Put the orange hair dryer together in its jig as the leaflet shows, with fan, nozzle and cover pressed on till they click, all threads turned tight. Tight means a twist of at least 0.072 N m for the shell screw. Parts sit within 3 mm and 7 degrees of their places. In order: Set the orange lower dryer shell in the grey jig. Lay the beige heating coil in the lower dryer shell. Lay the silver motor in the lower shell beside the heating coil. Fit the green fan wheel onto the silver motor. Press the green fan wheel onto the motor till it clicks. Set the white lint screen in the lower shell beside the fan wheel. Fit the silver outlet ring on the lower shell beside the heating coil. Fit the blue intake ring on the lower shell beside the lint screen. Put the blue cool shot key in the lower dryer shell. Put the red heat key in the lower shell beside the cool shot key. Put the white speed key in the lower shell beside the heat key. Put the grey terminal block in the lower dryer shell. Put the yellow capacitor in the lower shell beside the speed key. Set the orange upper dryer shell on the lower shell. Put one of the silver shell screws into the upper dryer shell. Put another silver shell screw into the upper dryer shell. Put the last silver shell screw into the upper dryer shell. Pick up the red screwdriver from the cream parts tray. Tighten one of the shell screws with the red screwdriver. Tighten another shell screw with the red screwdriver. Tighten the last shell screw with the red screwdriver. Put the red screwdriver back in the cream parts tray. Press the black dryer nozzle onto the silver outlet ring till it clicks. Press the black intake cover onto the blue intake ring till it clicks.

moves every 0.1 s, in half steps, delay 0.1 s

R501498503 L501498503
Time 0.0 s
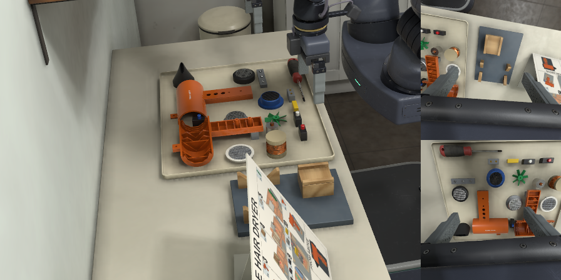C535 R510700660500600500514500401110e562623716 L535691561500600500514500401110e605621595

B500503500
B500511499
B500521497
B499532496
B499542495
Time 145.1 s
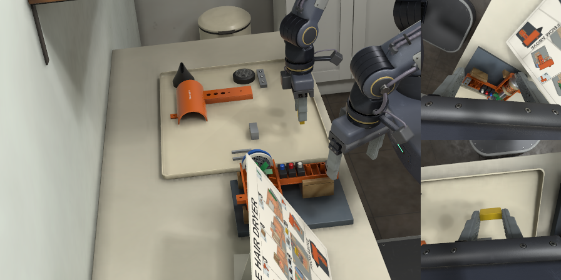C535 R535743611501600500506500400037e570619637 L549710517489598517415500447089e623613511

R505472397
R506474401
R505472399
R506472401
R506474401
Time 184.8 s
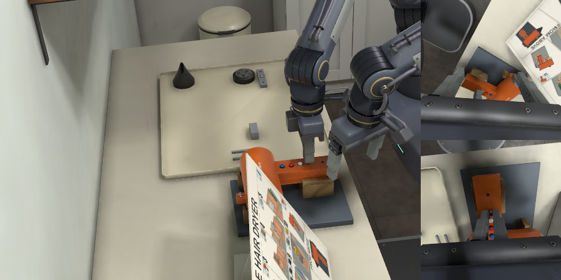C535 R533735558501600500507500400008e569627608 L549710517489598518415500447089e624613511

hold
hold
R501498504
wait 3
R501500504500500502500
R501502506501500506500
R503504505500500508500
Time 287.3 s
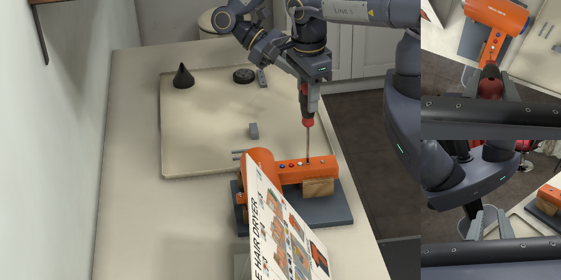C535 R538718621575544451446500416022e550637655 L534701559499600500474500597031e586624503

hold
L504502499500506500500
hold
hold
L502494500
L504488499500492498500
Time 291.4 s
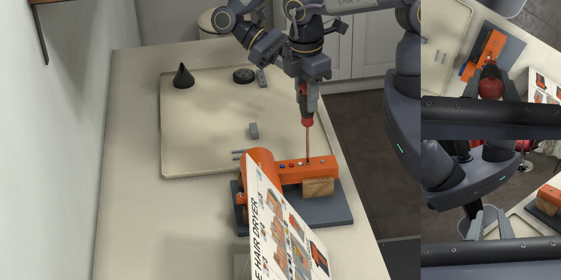C535 R538718621575544451446500416022e550637655 L533701559500600500535500406031e593616516

L504502501502610500500
L504502501500610500500
L504502501500610500500
L504502501502608498500
L504502501502608498500
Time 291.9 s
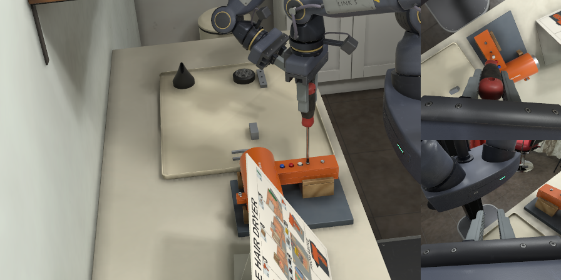C535 R538718621575544451446500416022e550637655 L533701559500600499441499419031e591618512

L506502501500608500500
L506502499502608500500e488514480
L504502499502606498500
L504502499500610498500
L504502499500610498500
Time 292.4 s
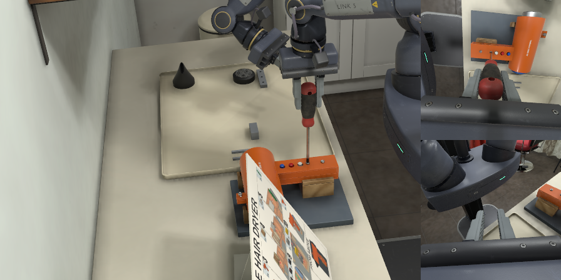C535 R538718621575544451446500416022e550637655 L533701559499600499400499503031e589620508

L504502497500610498500
L504502497500608498500
L504502497500608498500
L504502497500608498500e481524475
L504502497500602498500
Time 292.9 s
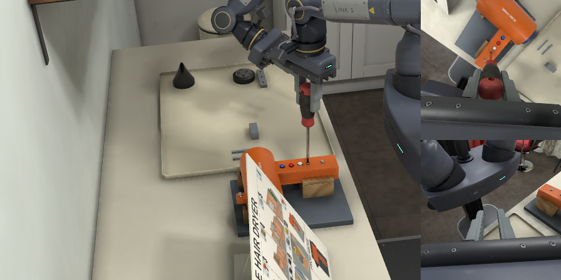C535 R538718621575544451446500416022e550637655 L534701559499600500447500585031e586623504

L504502497500566498500
hold
hold
L504502499500502498500
hold
hold
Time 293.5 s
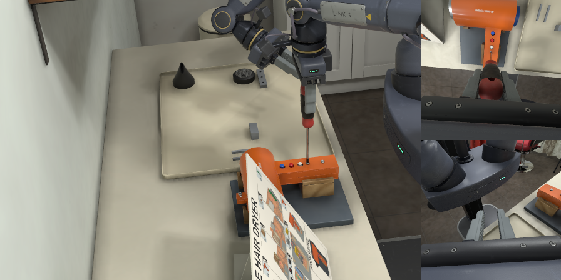C535 R538718621575544451446500416022e550637655 L533701559499600500492500600031e584626501

L504494499
L504488499500492498500
L504488499500454498500
L502494502500414500500
L502496502500392502500
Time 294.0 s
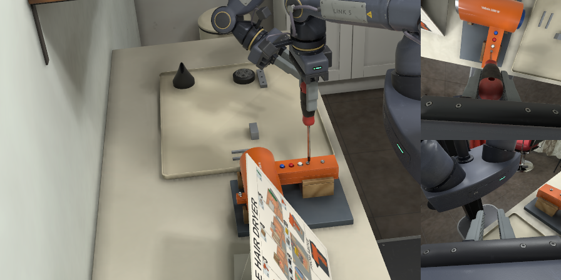C535 R538718621576544451446500416022e550637655 L534700559500600500470500595031e585625502

L502498502500390500500
L502498502500386500500
L502498502500388500500
L502498502498388500500
L500498502500388500500
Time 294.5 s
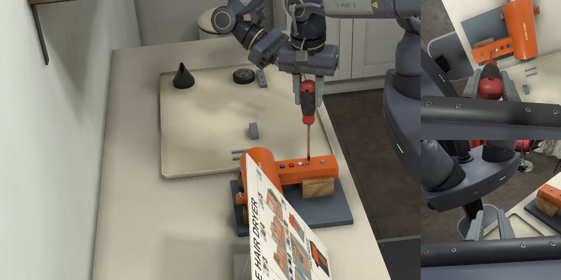C535 R538718621576544451446500416022e550637655 L534700559500600500403500524031e589621507

L500498502500388500500e500494510
L502498500500386500500
L502500500500386500500
L500498500500390500500
L500498500500386500500
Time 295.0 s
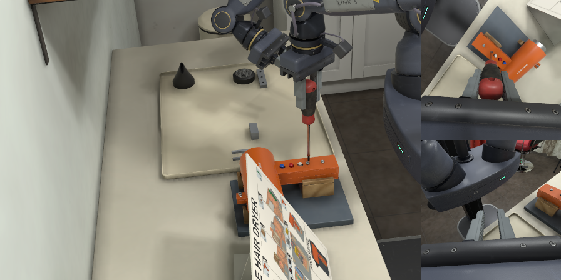C535 R538718621576544451446500416022e550637655 L534700559501600500430500428031e591618511

L500498500500388500500
L500500500500390500500
L500498498500386500500
L502498498500386500500
L502498498500386500500
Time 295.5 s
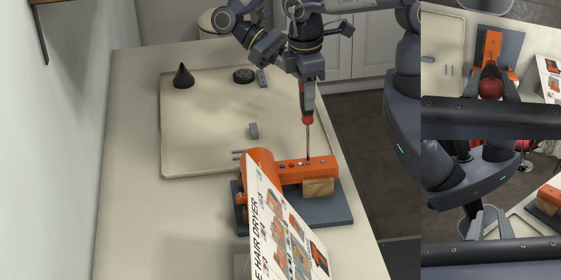C535 R538718621576544451446500416022e550637655 L533700559501600500526500403031e592616515

L502498500500386500500
L502498500500386500500
L502498498500388500500
L504500497500392500500e503498505
L504502499498418500500
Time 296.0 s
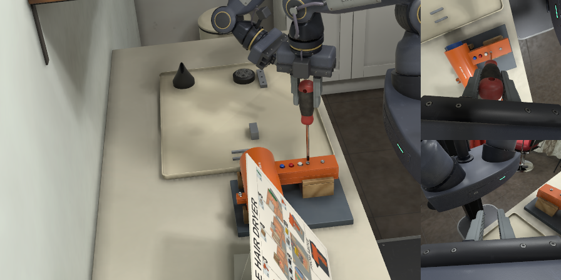C535 R538718621576544451446500416022e550637655 L533700559501600501596500473031e595614518

L502504500498446500500
L502508500500474502500
L502508500
L502504500500500500500
L502502500
